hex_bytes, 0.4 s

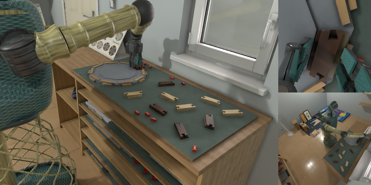R 1 569 1521, 0 100 0, 78 0 63, 54. Base. Camera 625, 2 46 89, 100 -5 0

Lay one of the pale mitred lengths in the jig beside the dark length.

5E677B6AC8007FA7D183D800800800
